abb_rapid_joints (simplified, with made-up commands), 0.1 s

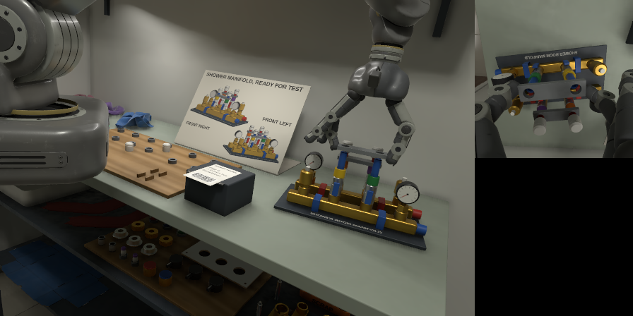R joints 18 39 24 82 -41 78 -140, 669 -26 176, -6 -3 -100, -62 78 1, 95, tips 0 -63 176, 30 105 172, 0 56 178, -30 94 176. Torso joints 755. Camera 172 -561 330, 36 88 -30, 93 -34 12
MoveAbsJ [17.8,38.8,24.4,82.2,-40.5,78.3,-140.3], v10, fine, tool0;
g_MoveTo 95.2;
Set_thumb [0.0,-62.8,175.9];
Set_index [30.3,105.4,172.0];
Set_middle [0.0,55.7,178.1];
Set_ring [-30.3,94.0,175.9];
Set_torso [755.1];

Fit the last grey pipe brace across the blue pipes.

MoveAbsJ [17.8,39.1,24.3,82.5,-40.4,77.5,-139.9], v30, fine, tool0;
g_MoveTo 80.3;
Set_thumb [0.0,-46.2,175.3];
Set_index [30.3,108.8,169.6];
Set_middle [0.0,33.6,176.1];
Set_ring [-30.3,94.1,175.8];
